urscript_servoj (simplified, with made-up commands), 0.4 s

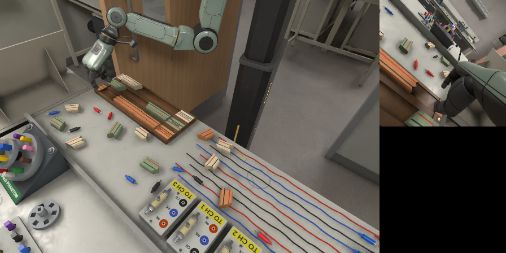R joints -33 2 108 22 -79 -48, 434 328 75, 14 -3 -99, 17 98 0, 25, tips 19 25 148, 19 87 150, 8 52 86, -13 49 76. Torso joints 817. Base. Camera -247 852 637, 31 -62 -72, -88 -48 3
servoj([-0.5790, 0.0291, 1.8885, 0.3770, -1.3779, -0.8329])
rq_move(200)
set_thumb([0.019, 0.025, 0.148])
set_index([0.019, 0.087, 0.150])
set_middle([0.008, 0.052, 0.086])
set_ring([-0.013, 0.049, 0.076])
set_torso([0.817])
set_base([0.000, 0.000, 0.0000])

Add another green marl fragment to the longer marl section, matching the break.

servoj([-0.7064, 0.2344, 1.6434, 0.3800, -1.3464, -0.7459])
rq_move(198)
set_middle([0.007, 0.052, 0.089])
set_ring([-0.013, 0.049, 0.080])
set_base([0.000, 0.000, 0.0004])
